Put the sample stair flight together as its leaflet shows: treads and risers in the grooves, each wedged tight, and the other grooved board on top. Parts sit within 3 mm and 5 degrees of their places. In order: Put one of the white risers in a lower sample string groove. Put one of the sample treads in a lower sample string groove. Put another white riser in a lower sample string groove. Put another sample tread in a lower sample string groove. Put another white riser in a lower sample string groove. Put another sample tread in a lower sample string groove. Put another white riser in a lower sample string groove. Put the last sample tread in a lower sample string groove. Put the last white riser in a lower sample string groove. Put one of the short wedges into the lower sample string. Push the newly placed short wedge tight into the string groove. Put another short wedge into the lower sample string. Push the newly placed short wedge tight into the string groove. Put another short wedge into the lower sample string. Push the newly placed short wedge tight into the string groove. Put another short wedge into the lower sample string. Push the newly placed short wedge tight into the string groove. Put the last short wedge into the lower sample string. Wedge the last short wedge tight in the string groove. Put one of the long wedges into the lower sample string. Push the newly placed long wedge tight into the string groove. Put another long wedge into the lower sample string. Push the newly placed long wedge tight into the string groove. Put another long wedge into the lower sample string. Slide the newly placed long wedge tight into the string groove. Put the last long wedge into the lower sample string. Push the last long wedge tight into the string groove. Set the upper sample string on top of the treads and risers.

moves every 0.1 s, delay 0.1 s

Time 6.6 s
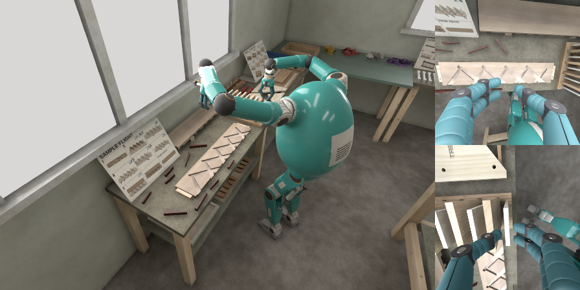C541 R582710625500600500586500449018t500482646i512517646m488517646e653656649 L482675544502599513549487586022t500520645i512481646m488481646e504629466

L473523503500484497500e486524506
L476524506499485497500e486521511
L478525510498486498500e486519516
L481527512496488498500e487518518
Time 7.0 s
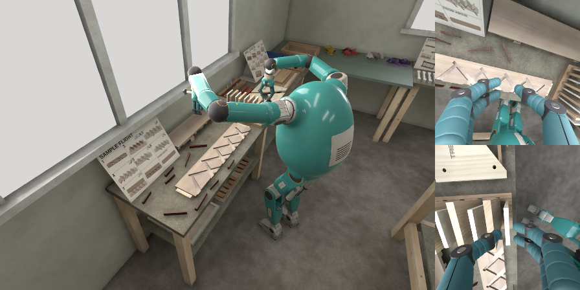C541 R582710625500600500586500449018t500482646i512517646m488517646e653656649 L471685546504599513527486595022t500520645i512481646m488481646e498639471

L484524513496489499500e488515520
L487519513496490501500e490511520
L490519512495492501500e491510521
R500500500 L491515513495493502500e493506520
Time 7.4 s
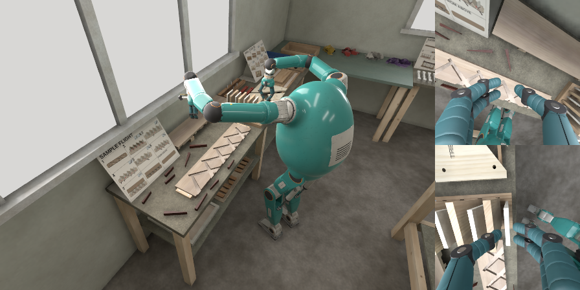C541 R582711625501600500586499449018t500482646i512517646m488517646e653656649 L466694551504600508513492599022t500520645i512481646m488481646e494643478

L492510512496494503500e495502517
L494509510496496502500e496501516
L496507507497497502500e497501512
L497503505498498502500e498500509
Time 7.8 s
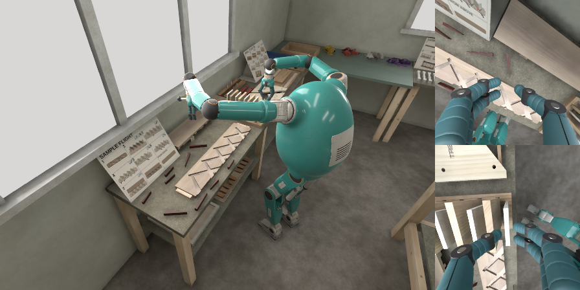C541 R582710626500600500586500449018t500482646i512517646m488517646e653656649 L462699556500600501505499600022t500520645i512481646m488481646e491645487

L498502503499499501500
hold
hold
hold
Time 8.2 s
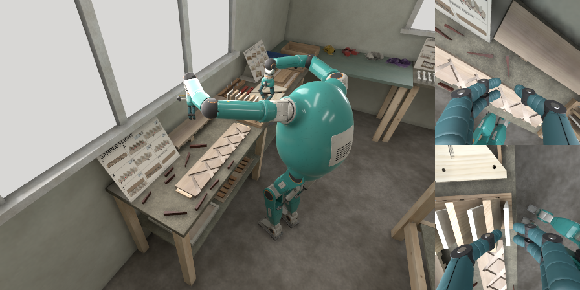C541 R582710625500600500586500449018t500482646i512517646m488517646e653656649 L462699557500600500504500600022t500520645i512481646m488481646e491645489

L500500500
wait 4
R500507500
R501514500501500500500
R501516500
R500514499
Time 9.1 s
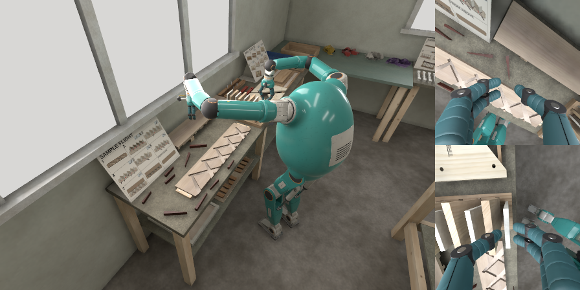C541 R582713625500600500586500449018t500482646i512517646m488517646e653658649 L462699557500600500504500600022t500520645i512481646m488481646e491645488

R500511500
R500508500
R500505500
hold
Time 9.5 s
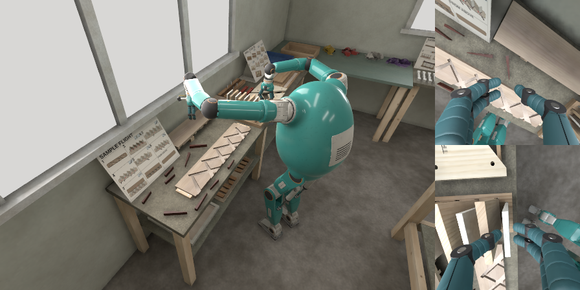C541 R582719625500600501586500449018t500482646i512517646m488517646e653661649 L462699557500600501504500600022t500520645i512481646m488481646e491645488

hold
hold
R499500501t500505500i500496500m500496500
hold
R499500501t500505500i500496500m500496500
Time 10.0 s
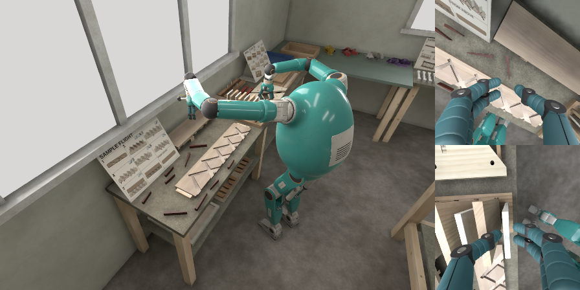C541 R582719625500600501586500449015t500484646i512516646m488516646e653661649 L462699557500600501504500600022t500520645i512481646m488481646e491645488

Rt500505500i500496500m500496500
Rt500505500i500496500m500496500
Rt500501500i500495500m500495500
Rt500505498i500497499m500497499
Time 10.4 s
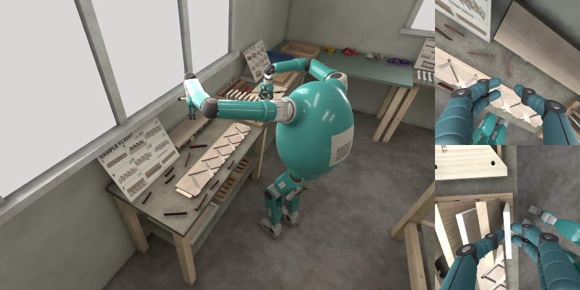C541 R582719626500600501586500449007t500488646i512512647m488512647e652661649 L462699557500600501504499600022t500520645i512481646m488481646e491645488

Rt500515492i500490495m500490495
R500499500t500524487i500484492m500484492
R501491498t500525486i500482491m500482491
R503483495500500499500
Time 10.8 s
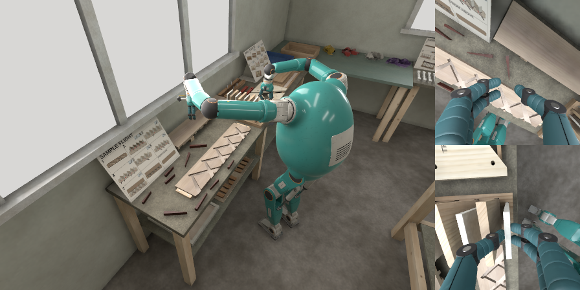C541 R582717625500600501586500449004t500490645i512511646m488511646e652660649 L462699557500600500504500600022t500520645i512481646m488481646e491646488

R501479489499500498500
R497479481498500498500
R489487470499500498500
R482495462e466495491
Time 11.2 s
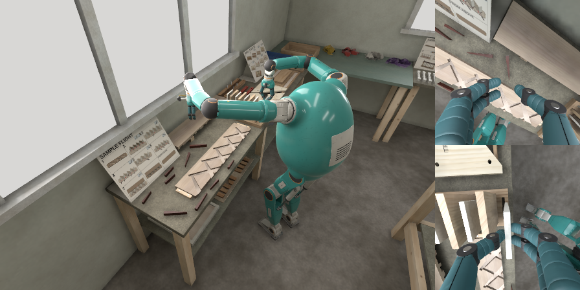C541 R581710619503600499586497448004t500490645i512511646m488511646e650657649 L462699557500600501504500600022t500520645i512481646m488481646e491645488

R479499457499500499500e462497488
R480500458499500499500e463499486
R483500465499500499500
R488500475
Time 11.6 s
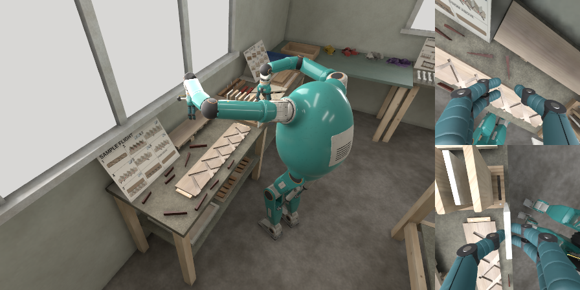C541 R572709599505600499586495449004t500490645i512511646m488511646e631655642 L462699557500600500504500600022t500520645i512481646m488481646e491646488

R494500487
hold
hold
R500500500
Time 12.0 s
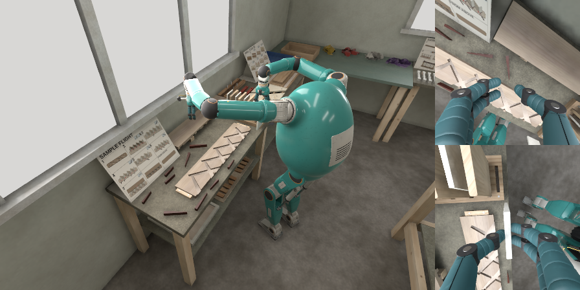C541 R570709596505600498586495449004t500490645i512511646m488511646e628656641 L462699557500600501504500600022t500520645i512481646m488481646e491646488

hold
B500501501
B500504503
B500508506
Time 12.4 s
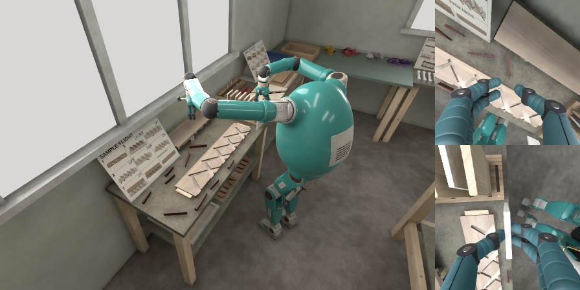C541 R570709596505600498586495449004t500490645i512511646m488511646e627656640 L461699556500600500503500600022t500520645i512481646m488481646e490646487

B499512510
B499516514
B499520517
B499523519
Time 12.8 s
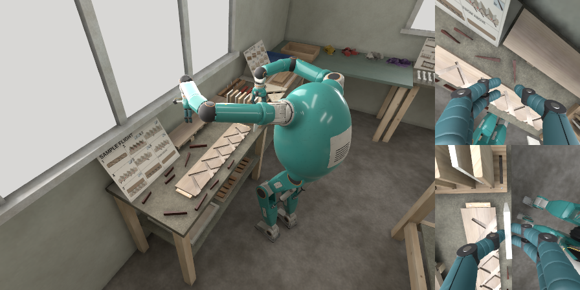C541 R563709590505600498588495452004t500490645i512511646m488511646e620656638 L456699547499600500500500600022t500520645i512481646m488481646e488646481

B499526521
B499529523
B498532526
B498534528
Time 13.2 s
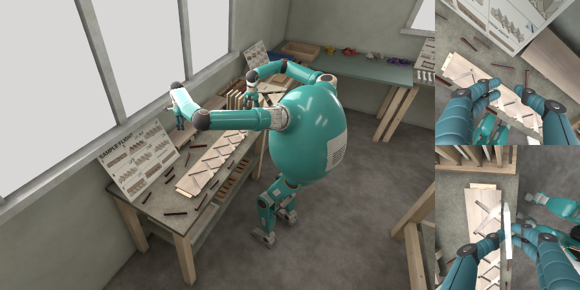C541 R549709579505600499591495458004t500490645i512511646m488511646e604656630 L445699529499600500493500600022t500520645i512481646m488481646e482646465

B498535529
B498536530
B498537530
B497537531
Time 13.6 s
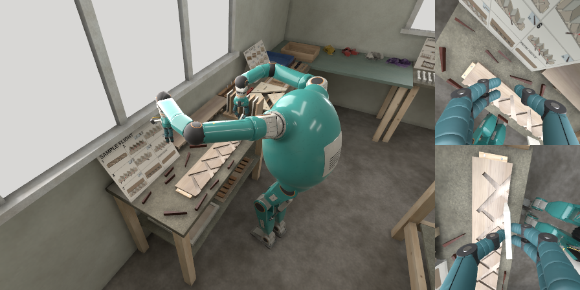C541 R530709559505600499594495468004t500490645i512511646m488511646e577656615 L432699499499600500483500599022t500520645i512481646m488481646e475646437

B497537530
B498536530
B498535529
B498533528
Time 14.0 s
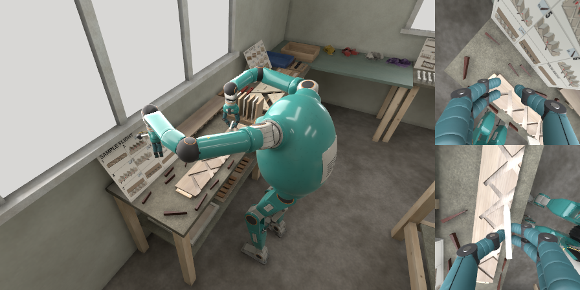C541 R515709540505600500597495477004t500490645i512511646m488511646e557656599 L423699470499600500474499596022t500520645i512481646m488481646e471646413

B498531525
B499529523
B499525521
B499522519
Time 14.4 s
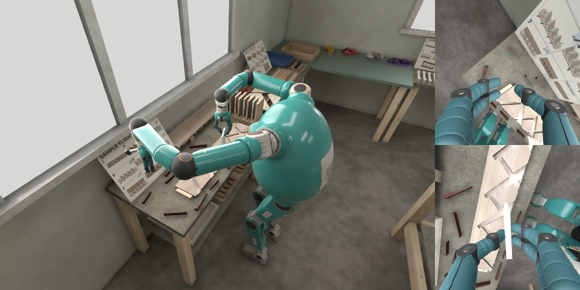C541 R504709523505600500599495484004t500490645i512511646m488511646e541656586 L417699447499600501467499594022t500520645i512481646m488481646e470646394

B499519516
B499516513
B499512509
B500507506
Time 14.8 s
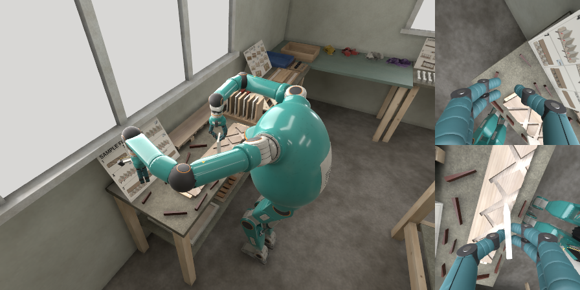C541 R499709514505600501599495488004t500490645i512511646m488511646e533656578 L415700434500600501463499593022t500520645i512481646m488481646e470646383

hold
Rt500522488i500481491m500481491
hold
hold
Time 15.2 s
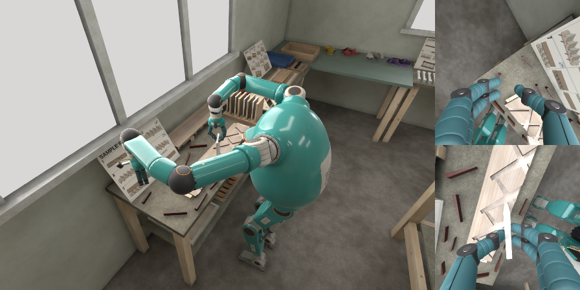C541 R498709514505600500599495488004t500490645i512511646m488511646e532656578 L415699434499600500463500593022t500520645i512481646m488481646e470646382

hold
R499489499
R499482500500499500500
R499496503500497500500
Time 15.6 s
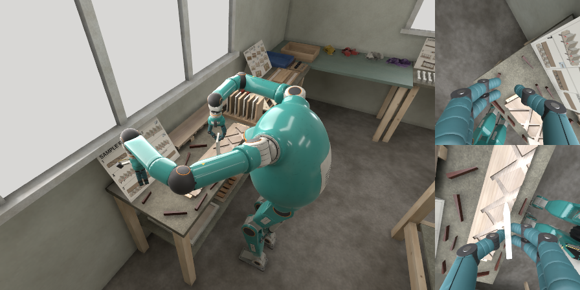C541 R498705513505600500599495489004t500490645i512511646m488511646e532653577 L415699433499600500463500593022t500520645i512481646m488481646e470646383

R499514505500495500500
R496512502500496500500
R492500495500497500500
R486498485500496500500
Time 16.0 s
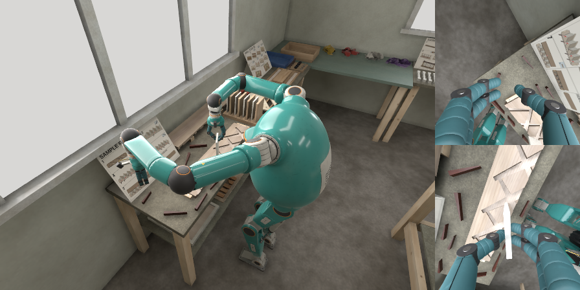C541 R496709514505600501600495495004t500490645i512511646m488511646e532656577 L415699434499600500463500593022t500520645i512481646m488481646e470646383

R482500478500494500500
R480502476500493500500
R479502476500493500500
R480502476500494500500
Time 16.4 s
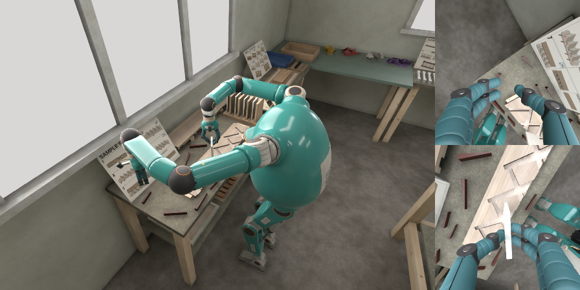C541 R487709504506600501600494505004t500490645i512511646m488511646e525656565 L415699433499600500462500593022t500520645i512481646m488481646e470646383

R480502475499494501500
R480503475499493501500
R480503475500493501500
R481502475500493500500
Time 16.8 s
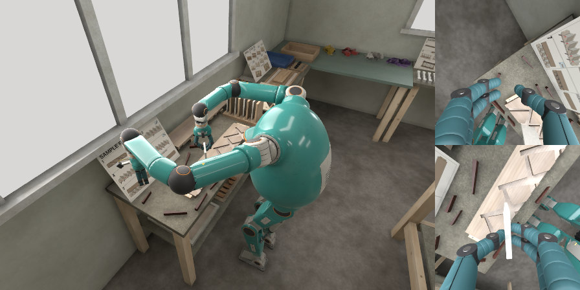C541 R479710494506600501599494514004t500490645i512511646m488511646e521656556 L415699433499600500463500593022t500520645i512481646m488481646e470646383

R481502475499493500500
R481502475499492501500
R483502475500492501500e495496466
R489500475500492501500e497495469
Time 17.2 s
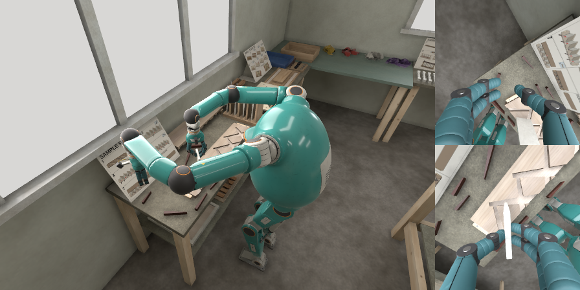C541 R471712483506600501597494525004t500490645i512511646m488511646e517656540 L415699433499600500462500593022t500520645i512481646m488481646e470646383

R495500478500491501500e499497476
R499500487
R500502497499498500500
hold
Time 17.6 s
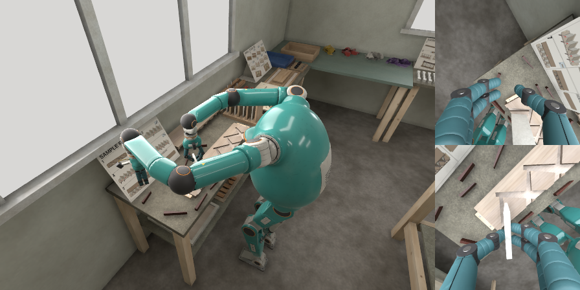C541 R469712475505600502594495535004t500490645i512511646m488511646e516655530 L415699433499600500463500593022t500520645i512481646m488481646e470646383

hold
hold
hold
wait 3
R494504500
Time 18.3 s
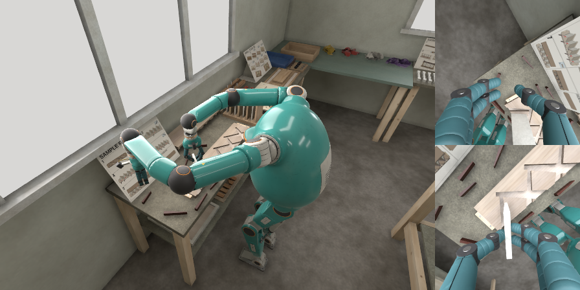C541 R469712475505600501594495535004t500490645i512511646m488511646e516655530 L415699433499600500463500593022t500520645i512481646m488481646e470646383

R489508499500500501500
R491509499
R495509500
R497508503
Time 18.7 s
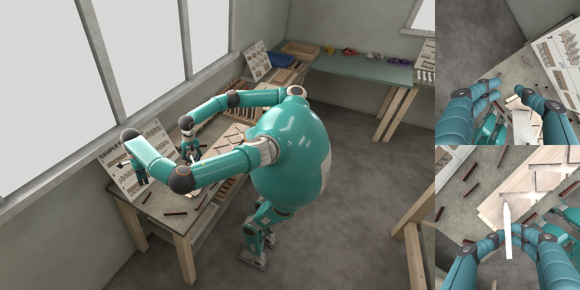C541 R465715475504600501594495535004t500490645i512511646m488511646e516657527 L415699433499600500462500593022t500520645i512481646m488481646e470646383

R497505505
R496502508
R496500509
R497501507
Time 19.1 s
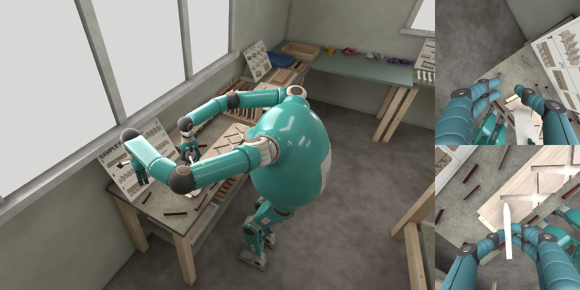C541 R464718478504600501594496535004t500490645i512511646m488511646e516658528 L415699433499600500463499593022t500520645i512481646m488481646e470646383

R498503504
R499503501
R499502500
hold
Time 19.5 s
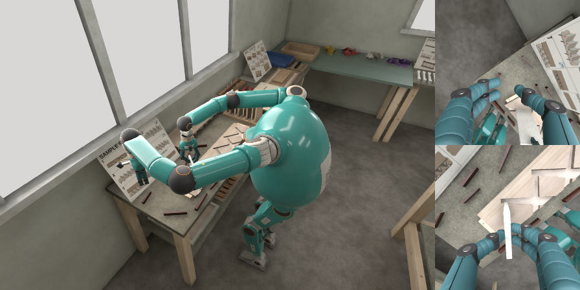C541 R463719479504600501594496535004t500490645i512511646m488511646e516659529 L415699433499600500462500593022t500520645i512481646m488481646e470646383

hold
hold
R501501500t500511495i500490496m500490496
Rt500501500i500499500m500499500
R500500500t500498500i500501500m500501500
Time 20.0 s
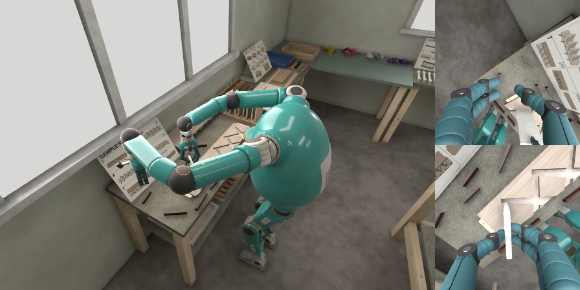C541 R463719479504600501594496535004t500490645i512511646m488511646e516659529 L415699433499600500462500593022t500520645i512481646m488481646e470646383

Rt500498500i500503500m500503500
Rt500497500i500504500m500504500
Rt500493500i500507500m500507500
Rt500493500i500505500m500505500
R500500500
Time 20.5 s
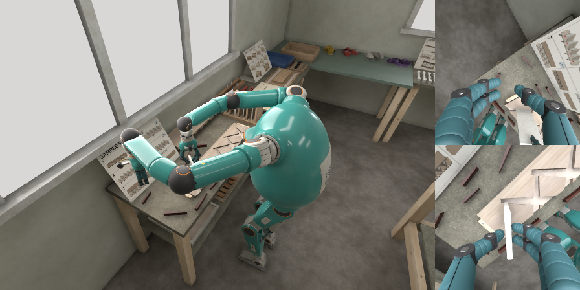C541 R463719479504600501594496535013t500485645i512516646m488516646e516659529 L415699433499600500463500593022t500520645i512481646m488481646e470646383

hold
hold
hold
hold
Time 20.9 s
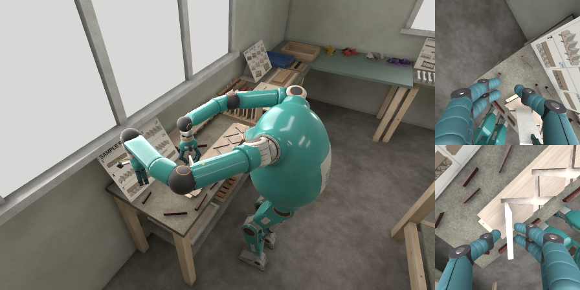C541 R463719479504600501594496535022t500480645i512519646m488519646e516659529 L415699433499600500463500593022t500520645i512481646m488481646e470646383

hold
R500489500t500499500i500501500m500501500
R500478500
R500474500
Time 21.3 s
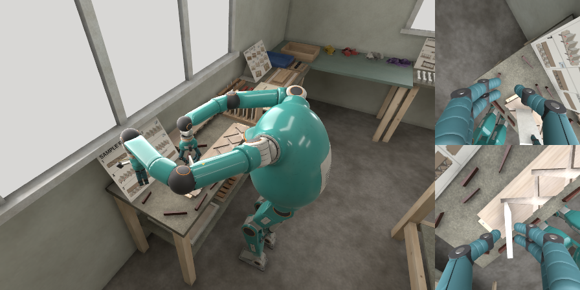C541 R463717479504600501594495535022t500480645i512519646m488519646e516658529 L415699433499600500462500593022t500520645i512481646m488481646e470646383

R500477500
R500486500
hold
hold
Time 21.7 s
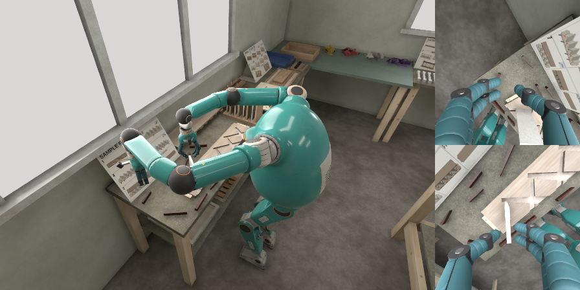C541 R463708479504600501594496535023t500479645i512520646m488520646e516653529 L415699433499600500462499593022t500520645i512481646m488481646e470646383

R500500499
B500499500
B499495500
B496488500
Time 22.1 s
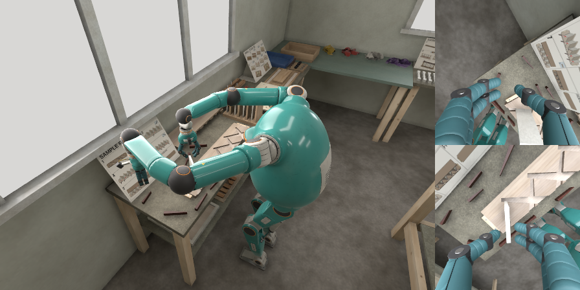C541 R463708479504600501594495535023t500479645i512520646m488520647e517653529 L415700434500600500463499593022t500520645i512481646m488481646e470646383

B494480501
B493474501
B492471501
R500500501 B492472501
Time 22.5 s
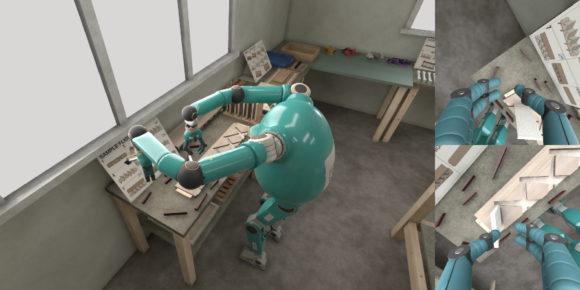C541 R471708486504600501594496535023t500479645i512520646m488520647e522653534 L423699440499600500462499593022t500520645i512481646m488481646e476646388

B493476501
B495483501
B497491501
hold
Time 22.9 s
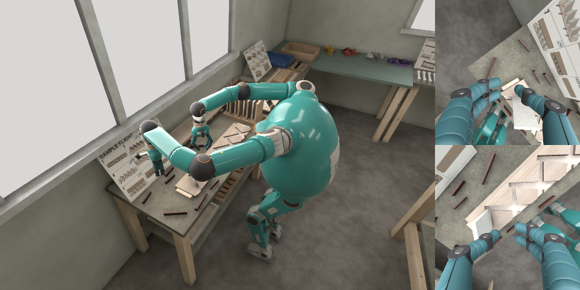C541 R478708493504600501593496535023t500479645i512520646m488520647e531653542 L431699447499600500462500592022t500520645i512481646m488481646e485646396

hold
hold
hold
hold
